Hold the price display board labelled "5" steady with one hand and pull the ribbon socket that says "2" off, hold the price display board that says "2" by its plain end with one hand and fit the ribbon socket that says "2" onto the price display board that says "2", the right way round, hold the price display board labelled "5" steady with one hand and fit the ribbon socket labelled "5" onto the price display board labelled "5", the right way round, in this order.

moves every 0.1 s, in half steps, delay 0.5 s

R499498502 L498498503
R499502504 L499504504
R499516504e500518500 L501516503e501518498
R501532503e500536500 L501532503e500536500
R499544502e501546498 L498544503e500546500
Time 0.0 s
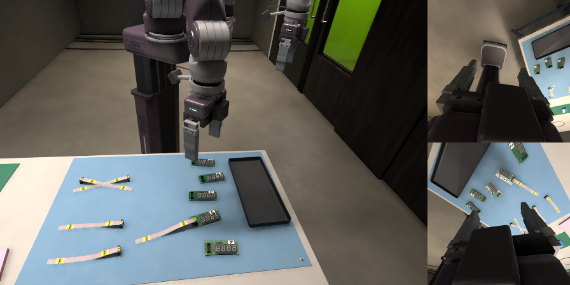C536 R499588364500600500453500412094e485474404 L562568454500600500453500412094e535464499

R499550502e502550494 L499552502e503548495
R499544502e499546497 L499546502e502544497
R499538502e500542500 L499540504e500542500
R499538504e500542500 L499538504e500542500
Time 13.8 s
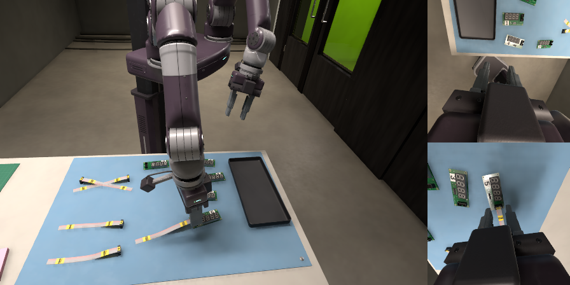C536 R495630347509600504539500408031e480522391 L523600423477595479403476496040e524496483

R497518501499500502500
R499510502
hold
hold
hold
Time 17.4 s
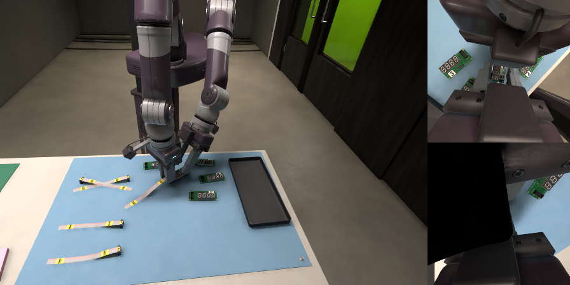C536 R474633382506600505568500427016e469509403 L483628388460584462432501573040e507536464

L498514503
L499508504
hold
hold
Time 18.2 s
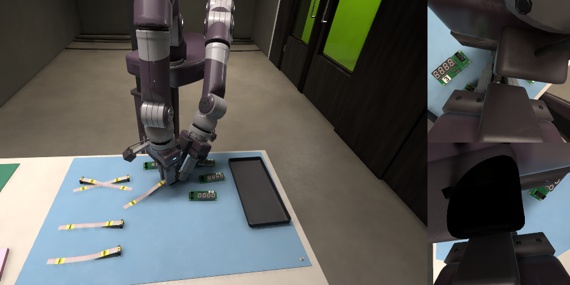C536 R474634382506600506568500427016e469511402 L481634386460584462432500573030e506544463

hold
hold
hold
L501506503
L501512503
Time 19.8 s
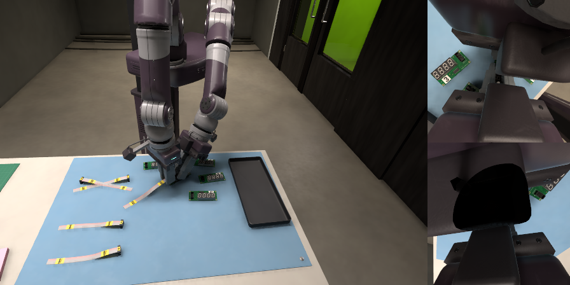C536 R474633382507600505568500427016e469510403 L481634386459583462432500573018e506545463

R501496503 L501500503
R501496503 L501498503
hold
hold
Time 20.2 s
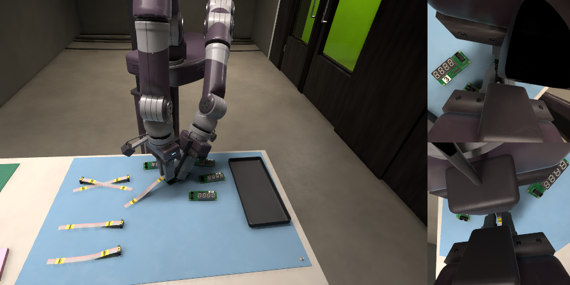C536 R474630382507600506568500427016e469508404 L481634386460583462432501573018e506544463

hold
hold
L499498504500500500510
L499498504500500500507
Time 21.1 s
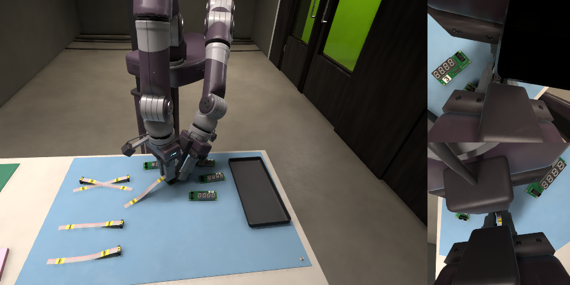C536 R474630382506600506568500427016e469507404 L481634386460584463432500573025e506544463

R498432503 L492468512499508497500
R493408507500502500500 L485464519501516496506
R468408515502514501500 L481474524501520496500
R441426523502526501500 L479488527503522495507
R418458531502534501500 L478496526503522495500
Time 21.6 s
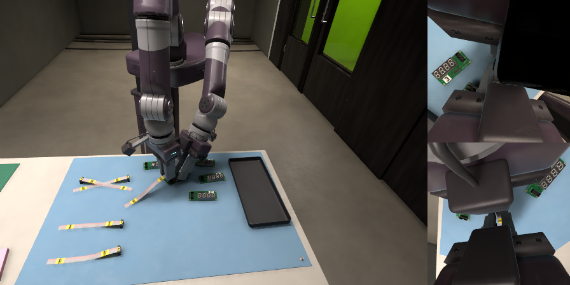C536 R474628382506600506568500427016e469504406 L481633386460584463432500573025e506542464

R405486537502536501500 L477498523503522495506
R399500538502538504500 L479498524502522497500
R408510539502538504500 L480498525502524497506
R451542540501534503500 L480498525501524498500
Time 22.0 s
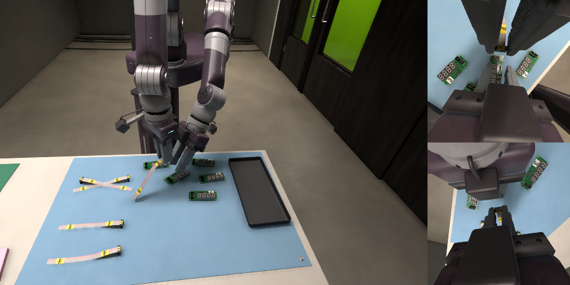C536 R470610383507600505563499422016e464491417 L478627390458585468441502581038e504536464

R498574535501528503500 L479500524501522498503
R529590525501516503500 L480504525503522499500
R539588517499506502500 L483510522503520499500
R531568511 L489516517501514498500
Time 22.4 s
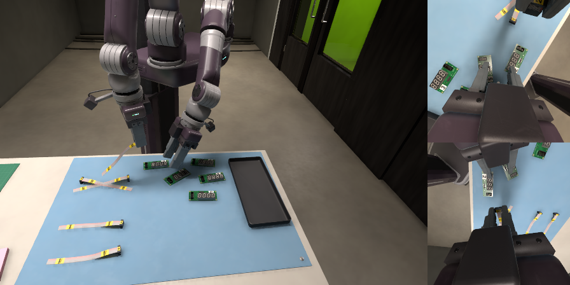C536 R450607391508600503539500408016e453489422 L474627394457587477455502589050e502536464

R516544508 L495518511500508500500
R505522503 L498510506
hold
R501500503 L501500503500500500500
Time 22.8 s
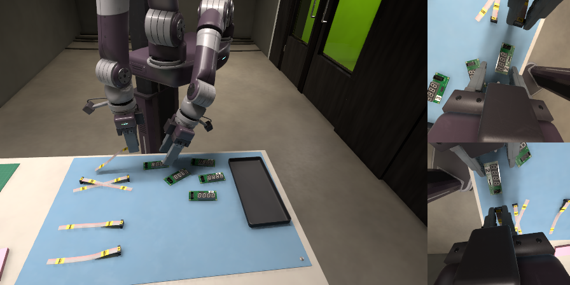C536 R450623397508600503524501403016e452500414 L469627399455588485471501596053e501537464

hold
hold
hold
hold
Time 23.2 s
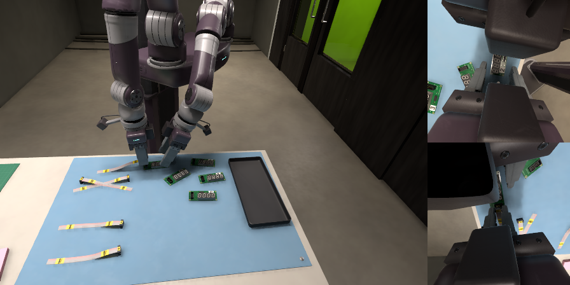C536 R453631398507600502523501403016e453506412 L468630401454588488476501597053e500539464

hold
hold
L502498501
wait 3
R501498503500502500500 L499510502500500500497
R502498501501502498500 L498520503
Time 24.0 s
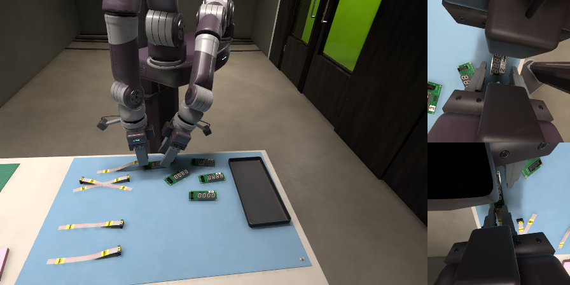C536 R453631398507600502523501403016e453506413 L468631401454588488476501597053e500540464

R502500501 L499520504500500500496
L501514503
R501500503
hold
L501498503500500500493
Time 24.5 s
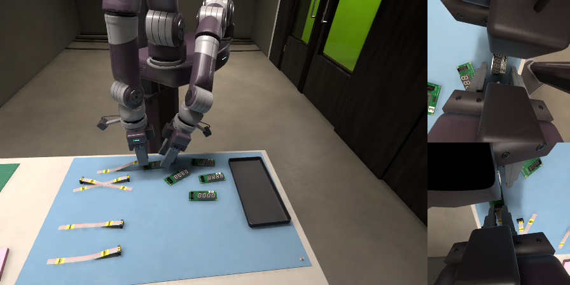C536 R453631398508600503523501403016e453506412 L468633401454588488476501597050e500542464

hold
hold
hold
L501498503499500502495
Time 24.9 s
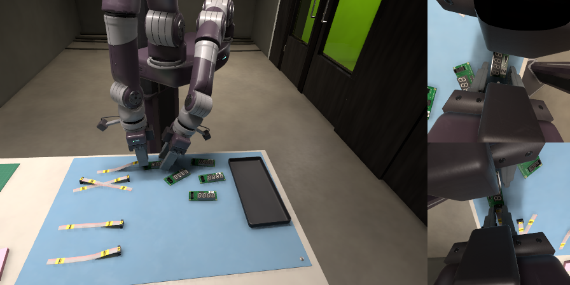C536 R453632398508600503523501403016e453506412 L468635401454588488476500597045e500544464

hold
L501498503500500500490
L501498503500500500490
L501500503500500500490
hold
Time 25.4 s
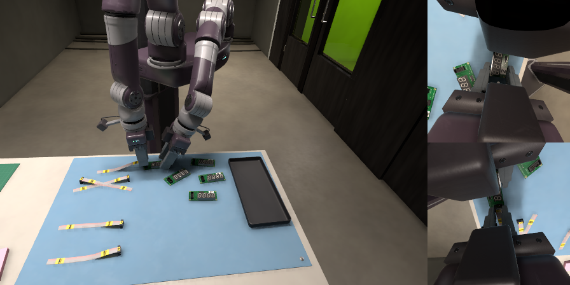C536 R453632398508600503523501403016e453506412 L468635401454588488476500597036e500544464

L501498503
hold
hold
R501500503500502500500
R499500504497504501500
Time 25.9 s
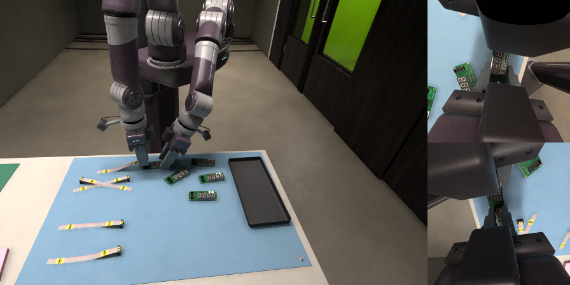C536 R453632398508600503523501403016e453506412 L468635401454588488476500597035e500544464

R499500504497504501500
R501500503
hold
R502502501
R500502500
R500502500
R499502502
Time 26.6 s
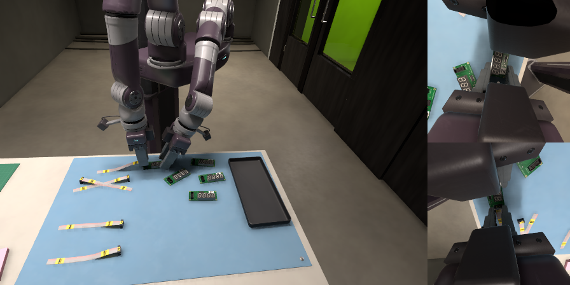C536 R453632398508600502520500402016e453507413 L468635401454588488476500597035e500544464

hold
hold
R502504501 L499500502503500502500
R502506501502500501500 L500500500506500502500
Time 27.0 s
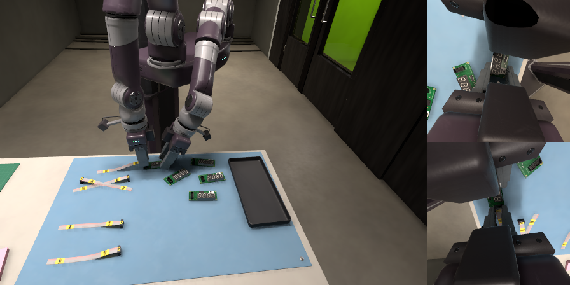C536 R453633398508600502520500402016e453507413 L468635401454588489476500597035e500544464

R501508503 L500500500504500501500
R501510503 L499502502502500501500
R501514503
R501518503
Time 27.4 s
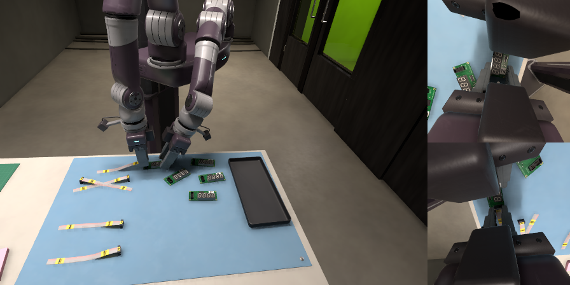C536 R453633398508600502520500402016e453508413 L468635401454588489476500597035e500545464

R501518503
R501516503
hold
R501516503502500501500
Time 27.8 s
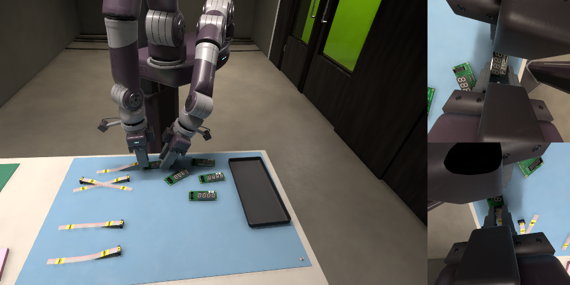C536 R453633398508600502520501402016e453508412 L468635401453588491476497597035e501547464

R501510503
R501504503
R501500503
R501496503
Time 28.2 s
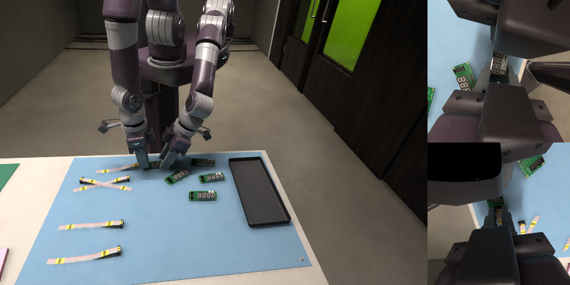C536 R453634398508600502521500402016e452509412 L468635401453588491476497597035e501547464

L501502503
hold
L501502503
hold
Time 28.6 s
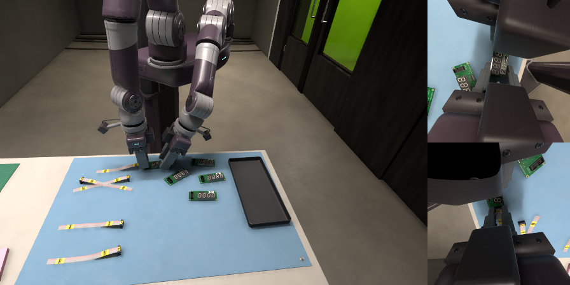C536 R453634398508600503521501402016e452509412 L468635401453588492476497597035e501547464

R501498503500500500514 L501502503500500500511
hold
R499496502 L500500500
R500488500501500503500 L501486498500498500500
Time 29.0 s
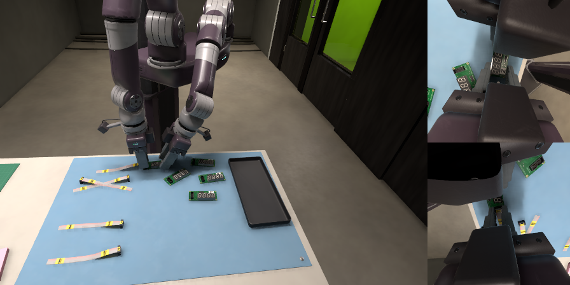C536 R453634398508600503520501402016e453509412 L468635401453588492477497597035e501547464

R498474499499502504500 L504470498500496500500
R483456493499512504500 L511460495498486499500
R464448485501524506503 L517462490497476498503
R442464475500532507500 L525472481496470499500
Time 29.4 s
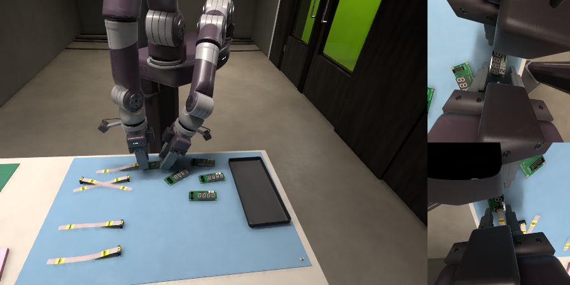C536 R453634398508600503520501402030e453509412 L468635401453588492477496597046e501547464

R427486465500536507500 L531488475497468501500
R419498459500540507500e451506476 L532496471496468502500e507500500
R416500460500540507500e474506482 L532498471495470504503e511498498
R417500463500538507500 L532502474495470504500
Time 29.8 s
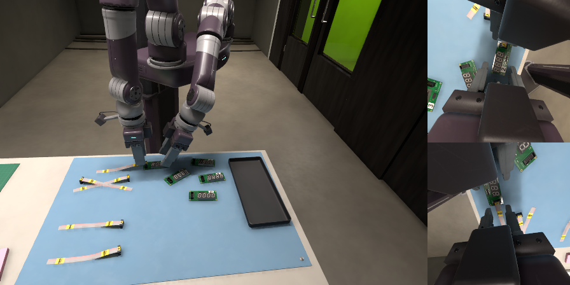C536 R449626396504600502511502401031e451500411 L470628399454588486467498594048e501538464

R418500464500538507500 L531508480495472504500
R423508464497538508500 L522512486496480502500
R432520468497538508500 L513520492497488501500
R457526481497538508500 L505516496
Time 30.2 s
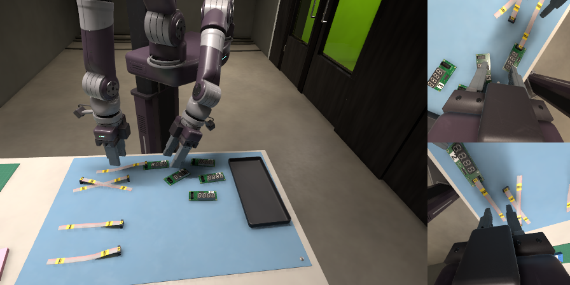C536 R433624387500600501483501401033e442500408 L476626392458586473446499584052e504535464

R483526493496544507500 L502504501499498502500
R497516501494568505500
R502502501493592503500
R502498501492602502500
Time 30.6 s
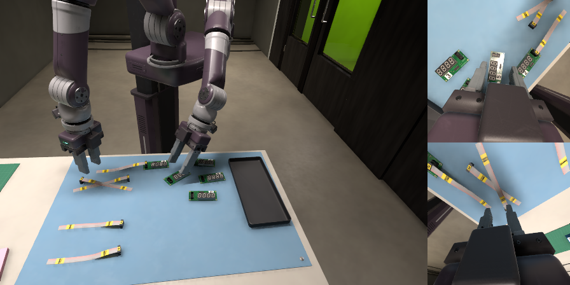C536 R417626380496600501456500410033e434506406 L481630389461585465433500574052e506538464

R499500502492606502500
R499498502493606500500
R501498503493606500500
R502498501493606500500
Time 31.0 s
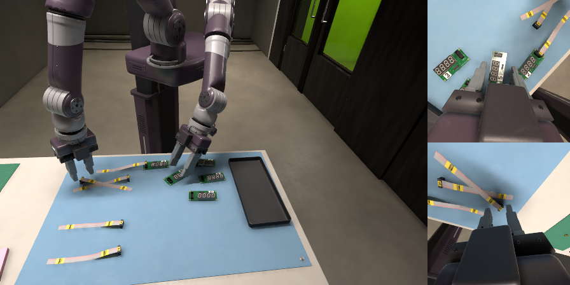C536 R414630379493600501419495442033e434510405 L481630388461585464432500574052e506538464

R502498501493606500500
R501498503490606500500
R501498503490606500500
R501498503493606500500
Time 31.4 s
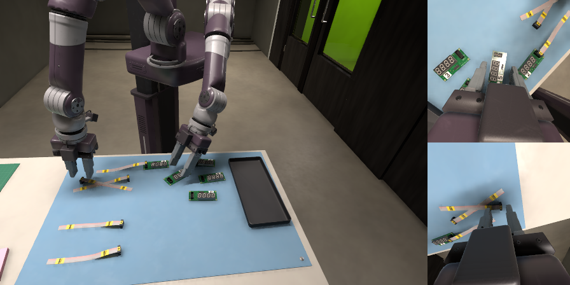C536 R414630379493600501402493518033e434510406 L481630388461585464432500574052e506538464

R502498501493602500500
R502498501493582500500
R501498503496558499500
R501498503498532499500
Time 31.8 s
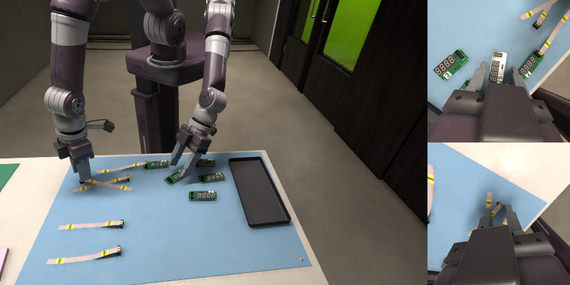C536 R414630379493600500444496583033e435511407 L481630388461585464432500574052e506538464

R501498503498514499500
hold
hold
hold
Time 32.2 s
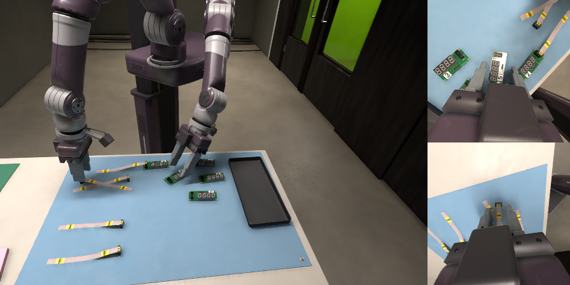C536 R414630379493600501503500600033e435511408 L481630388461585464432500574052e506538464

hold
R500514500501500503500 L502510501500500500497
R497530501 L502520501
R497528501502500501500 L502522501500498500496
R499518502 L502512501
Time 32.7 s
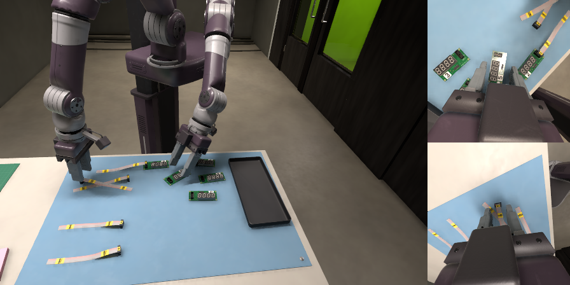C536 R414630379494600500509500600033e435511408 L481630388461585464432500574052e506538464

R502506501 L499506504
hold
hold
R501498503500500500467 L501498503498500499493
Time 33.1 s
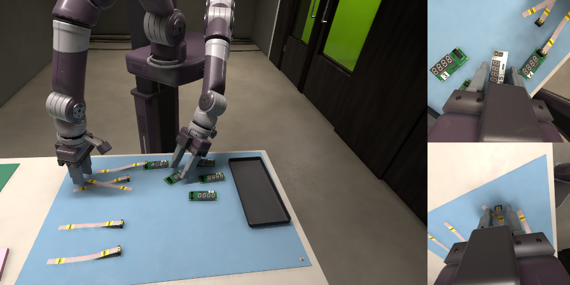C536 R414635379493600501510499600033e435515406 L482634388461585464432500573045e506542464

hold
hold
hold
L501498503500500500495
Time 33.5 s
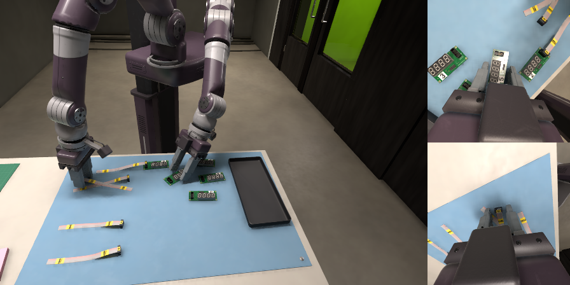C536 R414636379492600501509499600033e435516406 L481635388461585464432500573045e506542464

hold
hold
L501498503500500500490
L501498503500500500490
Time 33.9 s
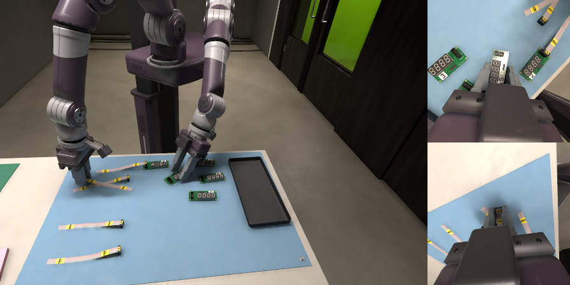C536 R414636379492600502509499600016e434516406 L481635388461585463432500573038e506542464

L501498503500500500490
hold
hold
hold
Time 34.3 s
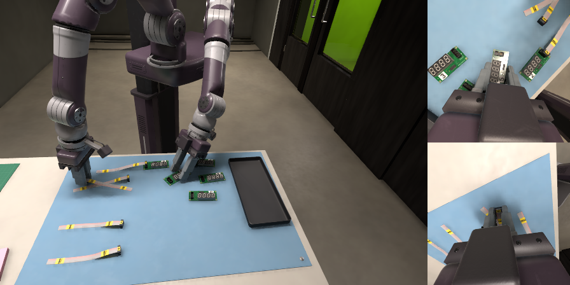C536 R414636379492600502509499600016e434516406 L481635388461585464432500573035e506542464

hold
R502482501
R502460501
R503432502499498497500
R508414503501494496500 L502498504
R514406505500490493500
R521408505501490491500
R522428503501490491500
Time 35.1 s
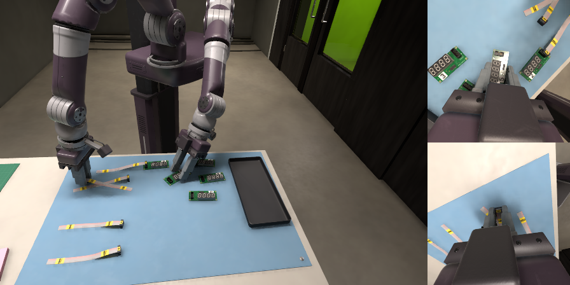C536 R414634378492600501509499600016e435513407 L481635388461585464432500573035e506542464

R518452502500484493500
R507474500501452496500
R502492501501416498500
R501498503501400498500
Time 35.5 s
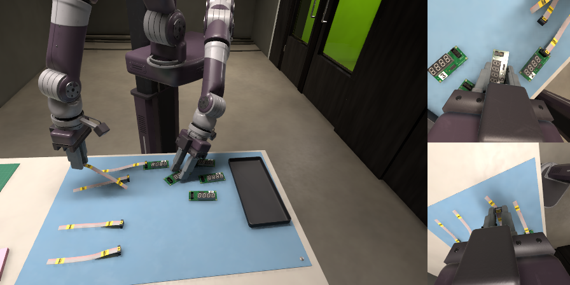C536 R416615379495600500504500600016e439499415 L481635388461585464432500573035e506542464

R501498503500398500500
R502498501500398500500
R502498501500396500500
R501498503500396500500
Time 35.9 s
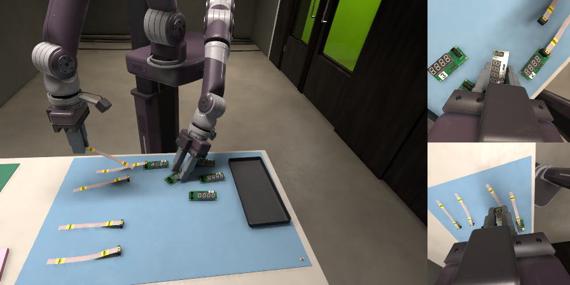C536 R419607379500600500477500597016e441495417 L482635388461585464432500573035e506542464

R501498503500398500500
R499498502500398500500
R501498503500398500500
R501498503499396502500
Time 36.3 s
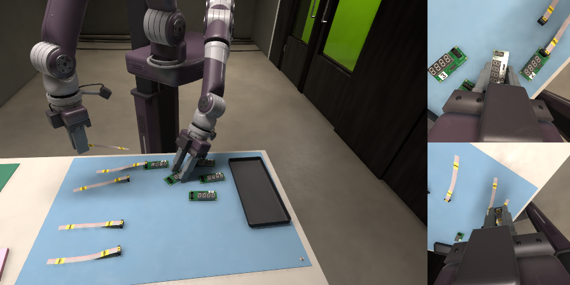C536 R419607379500600500416500554016e440495417 L481635388461585464432500573035e506542464

R502498501499396502500
R502498501502398501500
R501498503502398501500
R501498503500396500500
